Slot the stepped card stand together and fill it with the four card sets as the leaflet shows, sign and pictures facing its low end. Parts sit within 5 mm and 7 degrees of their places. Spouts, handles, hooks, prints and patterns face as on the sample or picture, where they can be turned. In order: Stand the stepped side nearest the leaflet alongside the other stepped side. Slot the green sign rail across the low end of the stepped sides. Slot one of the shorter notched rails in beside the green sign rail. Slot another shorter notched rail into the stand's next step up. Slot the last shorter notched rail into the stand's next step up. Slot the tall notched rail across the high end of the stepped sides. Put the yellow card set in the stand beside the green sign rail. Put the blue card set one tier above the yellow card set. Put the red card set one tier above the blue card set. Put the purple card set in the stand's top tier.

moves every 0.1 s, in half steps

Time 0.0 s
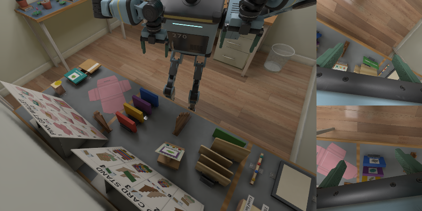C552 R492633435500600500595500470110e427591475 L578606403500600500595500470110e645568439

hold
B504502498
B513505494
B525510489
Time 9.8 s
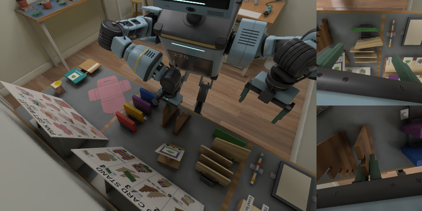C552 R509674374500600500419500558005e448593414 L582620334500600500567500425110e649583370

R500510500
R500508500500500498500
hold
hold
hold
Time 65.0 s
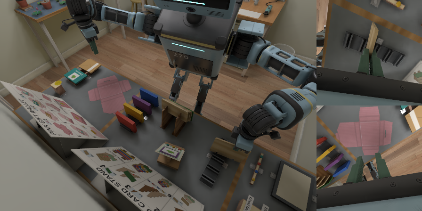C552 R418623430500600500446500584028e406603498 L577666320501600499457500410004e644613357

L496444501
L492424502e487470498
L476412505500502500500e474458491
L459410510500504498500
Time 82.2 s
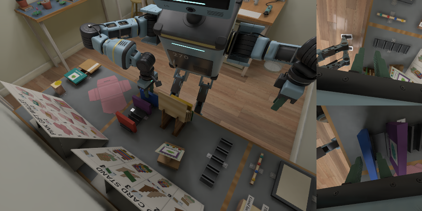C552 R483677404500600500442500419032e416608441 L602623341500600500442500418022e662603374

R500510500
R500502500
hold
R500500500502498500481
hold
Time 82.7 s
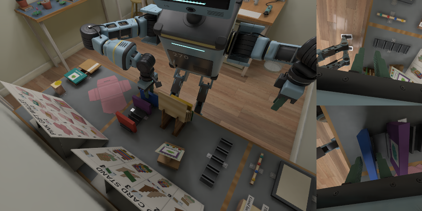C552 R483677404500600501442501418028e416609440 L602623341500600500442500418022e662603374

R500500500500500500500
hold
hold
hold
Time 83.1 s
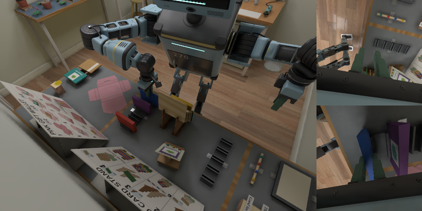C552 R483677404500600501443501418016e416609440 L602623341500600500442500418022e662603374

R500486500
R500468500
R502444500
R504422499
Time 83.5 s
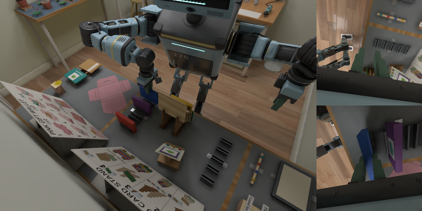C552 R483668404500600500442500418016e416606441 L602623341500600500442500418022e662603374

R505406495e509446506
R510402490e516440501
R523400481
R534408475
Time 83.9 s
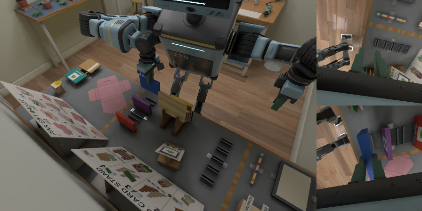C552 R487646401500600500442500418016e419594441 L602623341500600500442500418022e662603374

R546420462
R558434452
R570460443
R577480438e575476436
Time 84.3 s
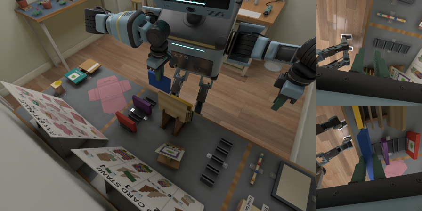C552 R500634390500600501442501418016e432586430 L602623341500600500442500418022e662603374

R579492436e581484437
R579500436e580494441
R572512439e574504449
R563520447
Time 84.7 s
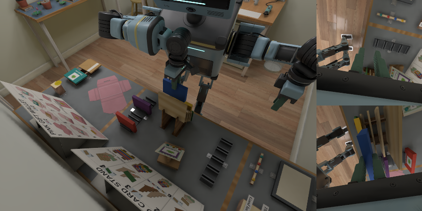C552 R517635376500600501442501418016e450584417 L602623341500600500442500418022e662603374

R539526468
R515526485
R503516495
R500506500
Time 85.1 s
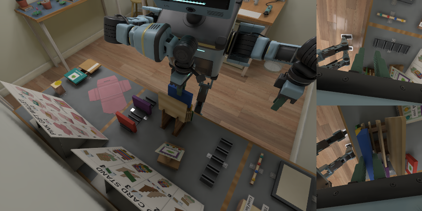C552 R521639373500600500442500418016e455586413 L602623341500600500442500418022e662603374

hold
hold
R500512500496498503500
R500524500
R500530500496500503500
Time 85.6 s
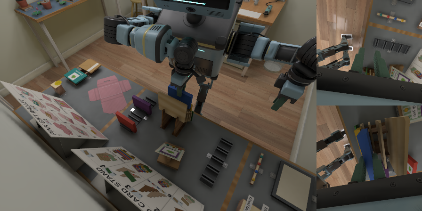C552 R521642373499600499443498418016e455587413 L602623341500600500442500418022e662603374

R500530498
R498528498
R498528498
R500526498
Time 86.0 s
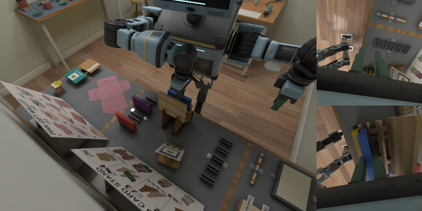C552 R521648373498600498443497418016e455590412 L602623341500600500442500418022e662603374

R500526500
R500524500
R500524500
R500518500
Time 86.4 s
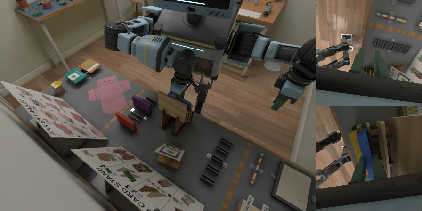C552 R521654373498600498443497418016e454593411 L602623341500600500442500418022e662603374

R500514500
hold
hold
hold
R500500500500500500517
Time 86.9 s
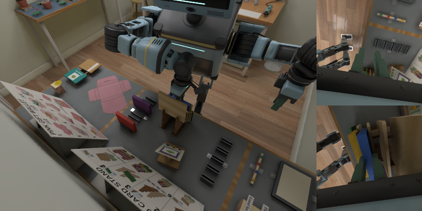C552 R521656373498600498443497418016e454594410 L602623341500600500442500418022e662603374

hold
hold
hold
R500494500
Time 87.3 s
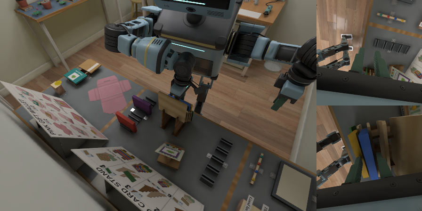C552 R521656373498600498443497418033e454594410 L602623341500600500442500418022e662603374

R500480500
R496462503
R491444508
R475446519e478466525
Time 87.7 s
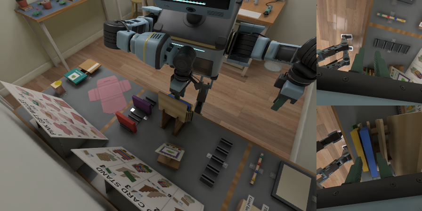C552 R520648373498600498443497418033e454590412 L602623341500600500442500418022e662603374

R452466538
R434492550
R423514552
R416528539502502500500
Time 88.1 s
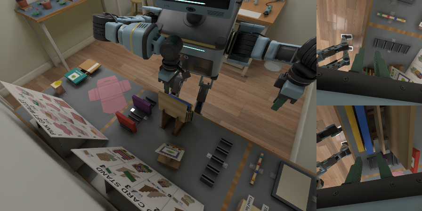C552 R507645383498600497443497418033e440588421 L602623341500600500442500418022e662603374

R410536518
R409540493e439532545
R412538477502500500500e456528535
R412538466e463530530
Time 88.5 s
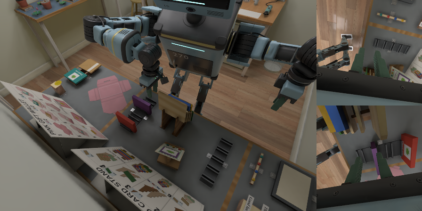C552 R487653383499600499442498418033e426595431 L602623341500600500442500418022e662603374

R414538458e475528519
R417538453502502500500
R421536448
R425534450
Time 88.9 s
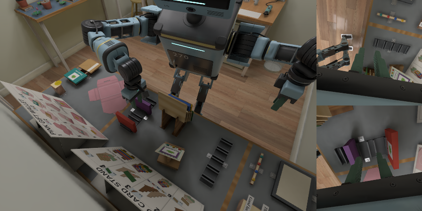C552 R468662373499600500441500419033e422602434 L602623341500600500442500418022e662603374

R431532450500500500500
R445526458
R464518470
R480508483
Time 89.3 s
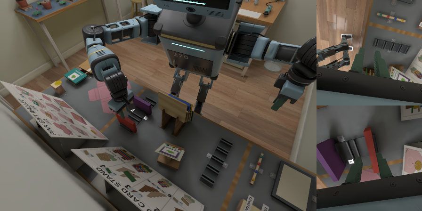C552 R456667364500600500442500419033e422606433 L602623341500600500442500418022e662603374

hold
hold
hold
hold
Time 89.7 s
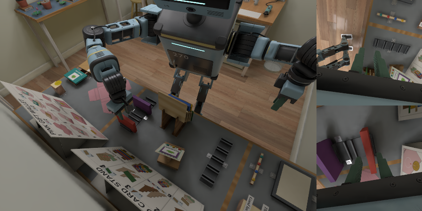C552 R455668363499600500442500419033e422607432 L602623341500600500442500418022e662603374

R500508500
R500520500
R500534500
R500540500
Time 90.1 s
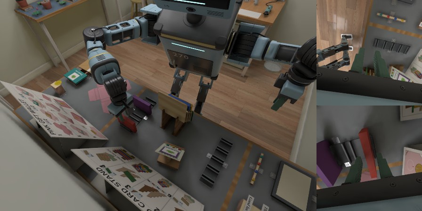C552 R455673363499600500442500419033e422609432 L602623341500600500442500418022e662603374

R500534500
R500524500500500498500
hold
hold
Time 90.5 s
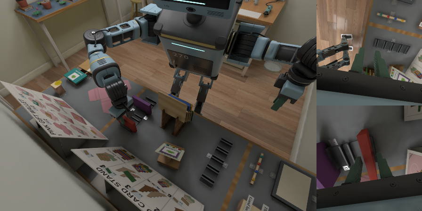C552 R455677363500600500442500419033e421612432 L602623341500600500442500418022e662603374

R500500500500500500481
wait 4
R500500500500500500497
hold
hold
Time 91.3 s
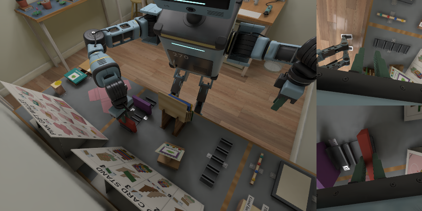C552 R455677363500600500442500419016e421612432 L602623341500600500442500418022e662603374

R500486500
R500466500e502474502
R502440500e503462504
R502416500
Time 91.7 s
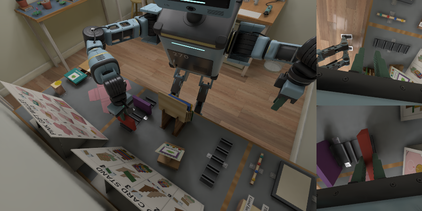C552 R455670363500600500441500419016e422607432 L602623341500600500442500418022e662602374

R506404501
R511394502
R519396502
R525396501
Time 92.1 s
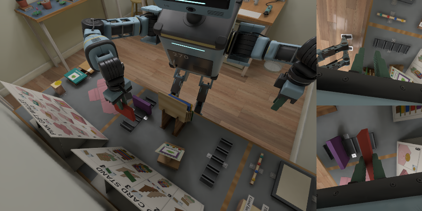C552 R457647363500600500441500419016e424597433 L602623341500600500442500418022e662603374

R535400503
R544402504e533444491
R556410503e540446486
R568418505
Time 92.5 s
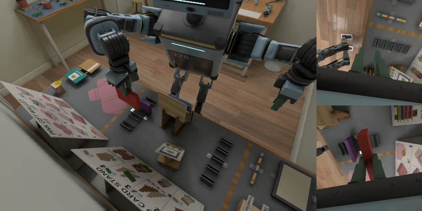C552 R467626364500600500441500419016e431586431 L602623341500600500442500418022e662603374

R579432507
R589444507500498500500
R597458507
R601472507
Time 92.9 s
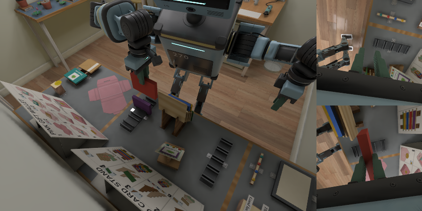C552 R486613366500600500442500418016e442578425 L602623341500600500442500418022e662603374

R605488506
R605504508
R595530508500498500500e550496474
R581556507e538506476
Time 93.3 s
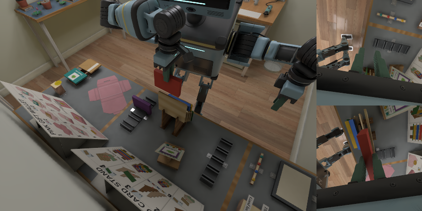C552 R509614367500600500442500418016e455575419 L602623341500600500442500418022e662603374

R556574503
R531580500
R512564500
R502542502
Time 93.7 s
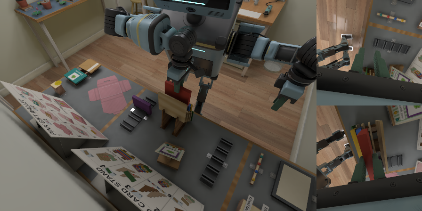C552 R517630368500600500443500418016e457581415 L602623341500600500442500418022e662603374

R500518502
R500506500
hold
hold
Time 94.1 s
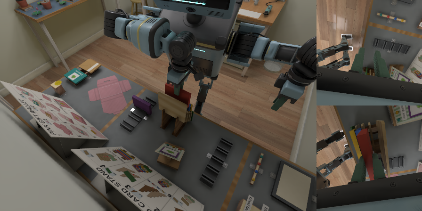C552 R518632368500600500443500418016e456582415 L602623341500600500442500418022e662603374

R500510498
R500522498
R498530498
R498530498
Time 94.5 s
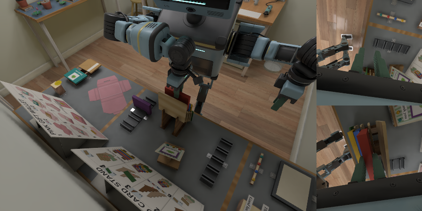C552 R517637367500600500443500418016e456584414 L602623341500600500442500418022e662603374

R498530498
R500528498
R500526498
R500526500
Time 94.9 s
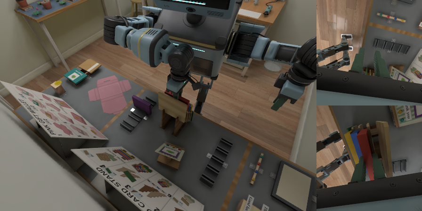C552 R517644367500600500443500418016e455587413 L602623341500600500442500418022e662603374

R500524500
R500522500
R500518500
R500514500
